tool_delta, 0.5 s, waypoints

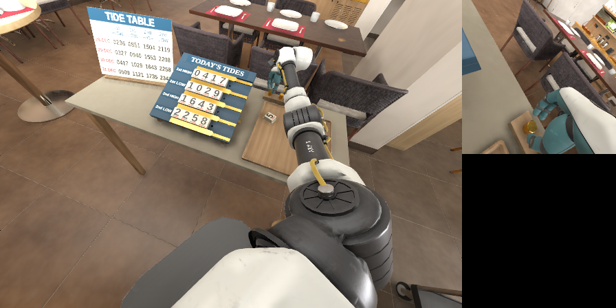R 255 471 735, 0 100 0, -17 0 99, 31, tips 15 24 124, 23 70 125, 6 70 125, -10 40 66, -22 39 60. Base. Head -40 50. Camera 531, 7 83 55, 100 -9 0

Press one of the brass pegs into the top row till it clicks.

R500500522500500500501t500500500i500501500m500500500r500501499l500500500 B500500500 E501500
